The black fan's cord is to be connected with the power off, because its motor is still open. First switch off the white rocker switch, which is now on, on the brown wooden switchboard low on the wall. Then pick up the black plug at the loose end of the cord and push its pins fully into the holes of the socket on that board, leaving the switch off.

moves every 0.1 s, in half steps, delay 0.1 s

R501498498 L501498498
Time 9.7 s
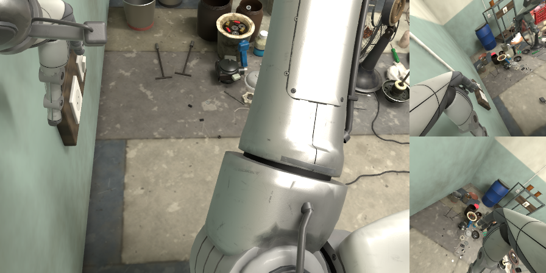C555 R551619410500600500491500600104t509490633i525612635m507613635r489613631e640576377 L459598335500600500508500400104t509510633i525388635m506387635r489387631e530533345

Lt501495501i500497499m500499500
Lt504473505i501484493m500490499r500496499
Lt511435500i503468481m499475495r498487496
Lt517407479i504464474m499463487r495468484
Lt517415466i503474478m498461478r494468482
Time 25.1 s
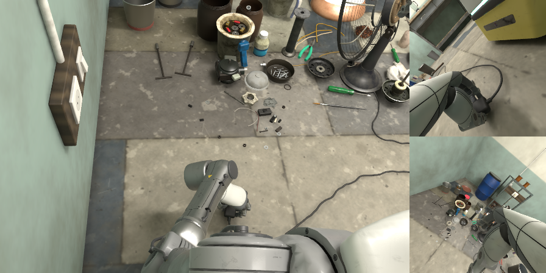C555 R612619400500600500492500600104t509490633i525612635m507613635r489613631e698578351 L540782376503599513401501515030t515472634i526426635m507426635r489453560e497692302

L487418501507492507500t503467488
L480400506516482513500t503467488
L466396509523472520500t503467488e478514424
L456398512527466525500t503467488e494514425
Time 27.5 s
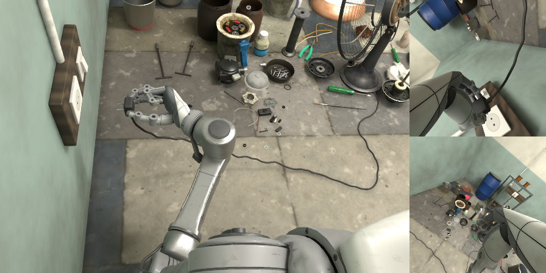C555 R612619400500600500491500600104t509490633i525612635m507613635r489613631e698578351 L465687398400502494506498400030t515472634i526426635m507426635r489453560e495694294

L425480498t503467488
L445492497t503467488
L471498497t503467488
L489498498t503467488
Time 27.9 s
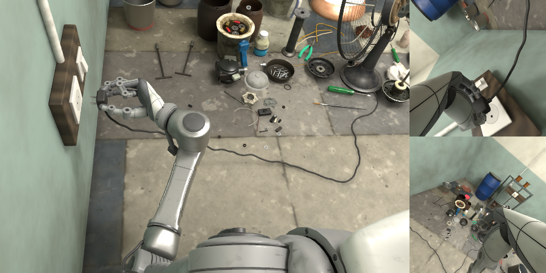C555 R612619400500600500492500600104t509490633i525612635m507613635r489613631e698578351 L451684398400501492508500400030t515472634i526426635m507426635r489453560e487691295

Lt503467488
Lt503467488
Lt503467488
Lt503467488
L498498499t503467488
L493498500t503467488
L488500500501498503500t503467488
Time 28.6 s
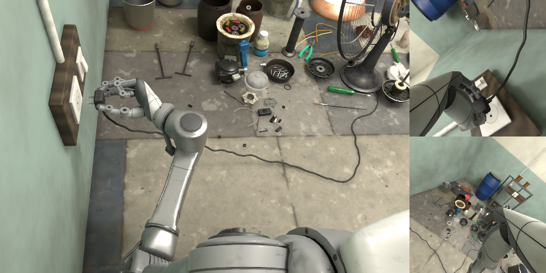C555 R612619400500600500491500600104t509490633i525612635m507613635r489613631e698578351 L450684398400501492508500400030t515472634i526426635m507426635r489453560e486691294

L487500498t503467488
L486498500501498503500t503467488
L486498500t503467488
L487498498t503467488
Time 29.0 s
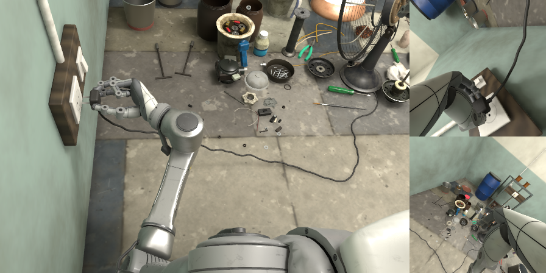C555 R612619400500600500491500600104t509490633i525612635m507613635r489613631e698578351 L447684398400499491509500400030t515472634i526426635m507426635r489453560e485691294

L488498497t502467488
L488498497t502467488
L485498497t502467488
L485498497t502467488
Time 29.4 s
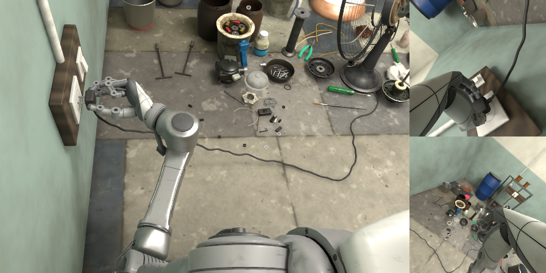C555 R612619400500600500492500600104t509490633i525612635m507613635r489613631e698578351 L444684398400499491509500400030t515472634i526426635m507426635r489453560e483690294

L491498499t502467488
L494498498t502467488
Lt502467488
Lt502467488
Lt503462484i497521493m499519492
L489498498t506452476i496526490m499524489
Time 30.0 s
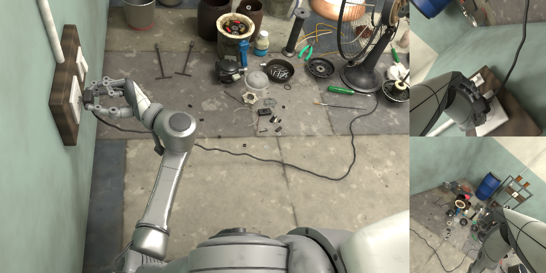C555 R612619400500600500492500600104t509490633i525612635m507613635r489613631e698578351 L444684398400499491509500400030t515472634i526426635m507426635r489453560e483690294

L485498497t506451475i496527490m499525489
L481498497t506450475
L476498496t506451475
L478498497t506451475
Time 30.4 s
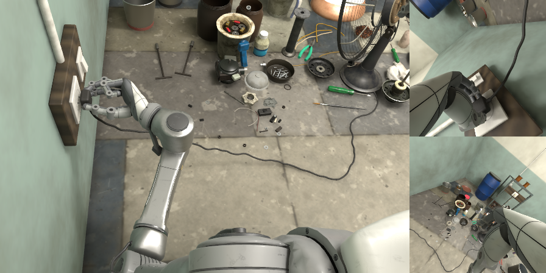C555 R612619400500600500491500600104t509490633i525612635m507613635r489613631e698578351 L442684398400499491509500400029t515472634i525427635m507426635r489453560e482690294

L473498497t506450474
L469498496t507450474m498525488
L467498495t507450474
R498498499 Lt507450474m499524489
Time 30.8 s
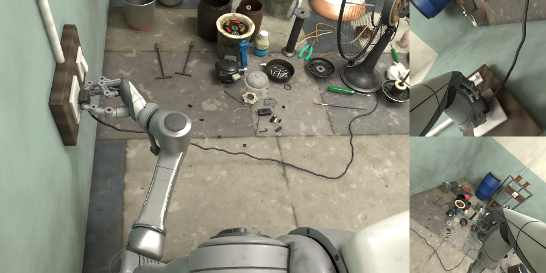C555 R613619400500600500492500600104t509490633i525612635m507613635r489613631e698578350 L441684398400499492508500400029t515473634i525427635m505427634r489453560e481690293

R497498498 Lt507449474
L481496497t507449474
L492496497t507449474
L499496497t507450474
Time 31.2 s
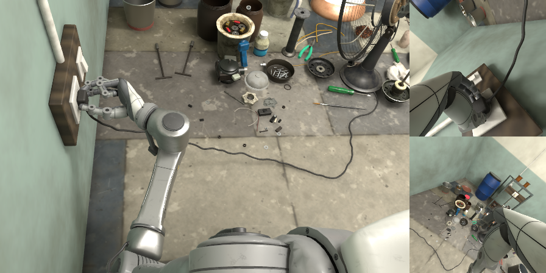C555 R612619400500600500491500600104t509490633i525612635m507613635r489613631e698578351 L440684398400499491509500400029t515472633i524427635m505427634r489453560e481690293

L503496499t507450474
L501496498t507450475
R500498500 L501496498t507450475
R501498498 L503496499t507450475
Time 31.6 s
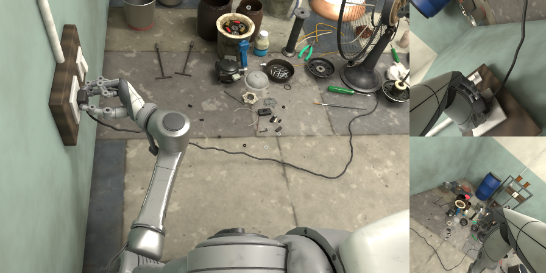C555 R612619400500600500492500600104t509490633i525612635m507613635r489613631e698578351 L440684398400499491509500400029t515472634i524427635m505427635r489453560e481690293

Lt507450475
Lt505460484i498521493m501519492
R498498499 L501496498t501486497i500507499m500507498
Lt500501500i500499500m499500500
Lm499500500
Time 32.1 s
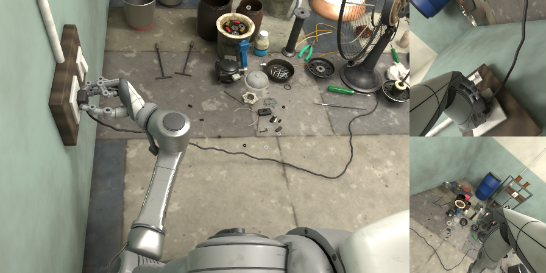C555 R612619400500600500492500600104t509490633i525612635m507613635r489613631e698578350 L440684398400499491509500400030t515473634i525427635m506427635r489453560e481690293

L501498498i499499500m499499500
L501498498t500500499
R501498498 Lt500502500i500497500m500498500
Lt499507500i500493500m501493500r500501503
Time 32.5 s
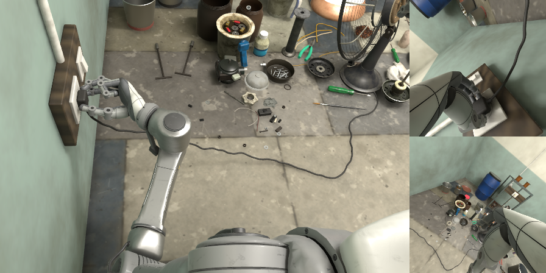C555 R612619400500600500491500600104t509490633i525612635m507613635r489613631e698578351 L441684398400499491509500400035t514475633i524424636m505424635r489453560e481690293

Lt499508500i501490499m501490499r500503506
Lt499505500i501494500m501493500r500503507
Li501498500m501498500r500502507
Li500501500
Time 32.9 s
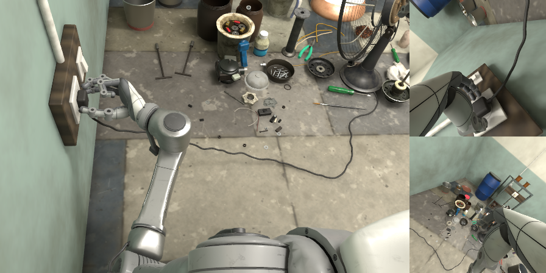C555 R612619400500600500491500600104t509490633i525612635m507613635r489613631e698578351 L441684398400499491509501400051t513482634i525415635m506415635r489456567e481690293

L503498499t500502500i500499500m501499500r500500503
L514498500t499505500i500495500m500495500
L529498503t499508500i500491500m500491500r500500501
L546498503t499508500i500492500m500492500
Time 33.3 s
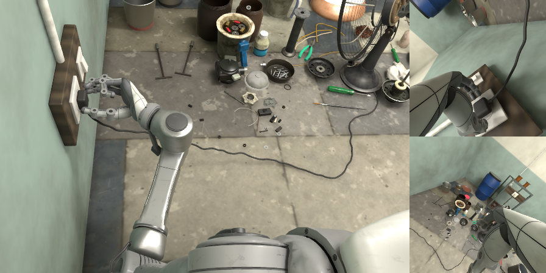C555 R612619400500600500492500600104t509490633i525612635m507613635r489613631e698578351 L444684398400499491509501400059t512487634i525411635m507411635r489456571e483690294

L557498504
L568498506
L574498508
L571498505
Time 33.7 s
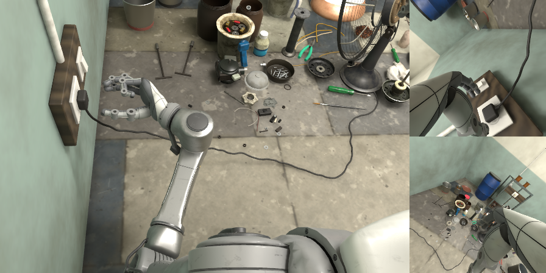C555 R612619400500600500492500600104t509490633i525612635m507613635r489613631e698578351 L455684399400499491509501400069t512492634i525407635m507407635r489457571e489691296

L560500503e528502516
R498498499 L535500501e514500512
L512498500
L500498500
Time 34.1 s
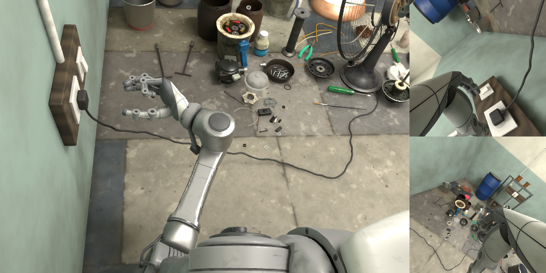C555 R612619400500600500491500600104t509490633i525612635m507613635r489613631e698578351 L466684400400499491509501400069t512492634i525407635m507406635r489457571e495692298

hold
hold
hold
hold
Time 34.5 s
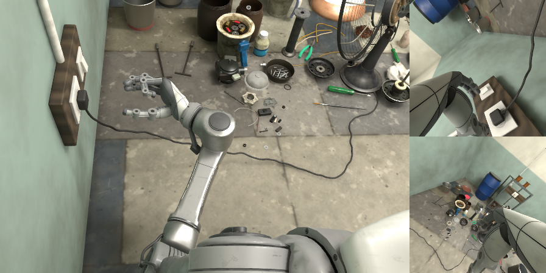C555 R612619400500600500492500600104t509490633i525612635m507613635r489613631e698578351 L466684400400499491509501400069t512492634i525407635m507406635r489457571e495692299

hold
hold
hold
hold
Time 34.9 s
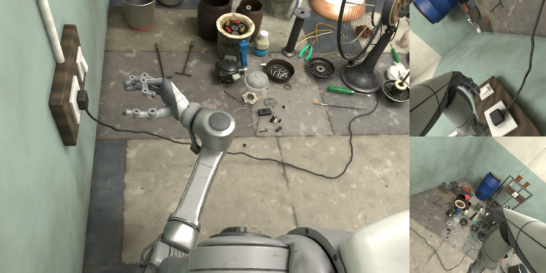C555 R612619400500600500492500600104t509490633i525612635m507613635r489613631e698578351 L466684400400499491509501400069t512492634i525407635m507406635r489457571e495692299

done
